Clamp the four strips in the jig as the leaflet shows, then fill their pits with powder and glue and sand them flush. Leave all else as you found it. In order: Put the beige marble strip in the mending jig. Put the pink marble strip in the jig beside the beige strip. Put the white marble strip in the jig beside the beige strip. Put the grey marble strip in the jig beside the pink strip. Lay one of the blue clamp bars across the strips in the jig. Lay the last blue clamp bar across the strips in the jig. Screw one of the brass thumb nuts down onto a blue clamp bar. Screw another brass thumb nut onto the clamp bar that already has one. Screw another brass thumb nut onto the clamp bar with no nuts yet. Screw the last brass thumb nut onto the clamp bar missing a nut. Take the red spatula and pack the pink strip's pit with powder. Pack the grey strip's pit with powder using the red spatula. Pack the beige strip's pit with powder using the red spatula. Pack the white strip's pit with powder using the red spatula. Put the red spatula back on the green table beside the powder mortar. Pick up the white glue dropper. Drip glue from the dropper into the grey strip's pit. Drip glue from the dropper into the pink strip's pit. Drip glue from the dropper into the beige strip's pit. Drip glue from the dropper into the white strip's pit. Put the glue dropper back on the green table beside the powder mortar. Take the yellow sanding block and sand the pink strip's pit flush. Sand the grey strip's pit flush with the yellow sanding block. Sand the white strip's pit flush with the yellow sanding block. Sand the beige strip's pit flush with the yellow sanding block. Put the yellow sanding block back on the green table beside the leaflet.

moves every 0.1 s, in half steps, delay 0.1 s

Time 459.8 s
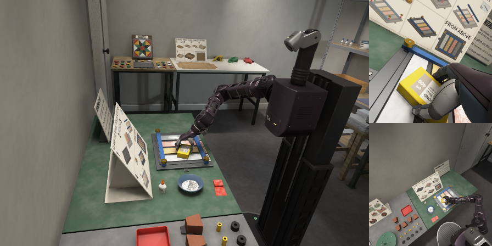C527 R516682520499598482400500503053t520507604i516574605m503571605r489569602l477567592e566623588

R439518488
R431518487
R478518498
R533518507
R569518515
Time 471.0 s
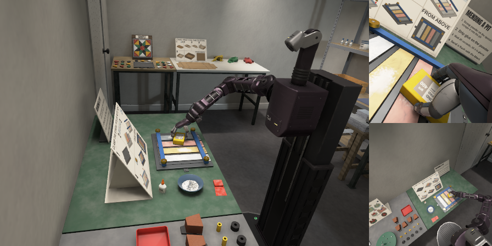C527 R505680549500598482400498494054t519510604i517578606m503575605r489573602l478573592e576615598

R447518487
R500520498
R551520509
R577520513
R557518510
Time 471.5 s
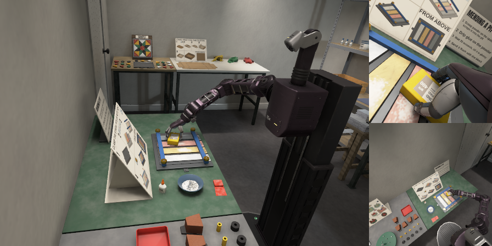C527 R501680548499598482400498494054t519512604i517579606m503576605r489574602l478573592e575615597

R504520498
R457520490
R431520485
R447520487
R502520498
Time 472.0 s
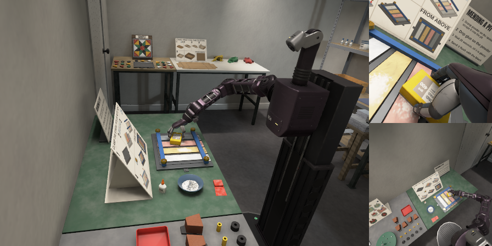C527 R500680548500598482400499494054t519510604i517577606m503574605r489572602l478573592e574616596

R549520509
R575520513
R559520510
R506520499
R469520491
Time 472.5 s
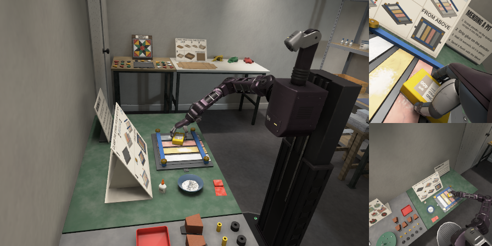C527 R507680549499598482400498494054t519512604i517580606m503577605r489574602l478573592e579614600

R471518491
hold
hold
hold
R500492498
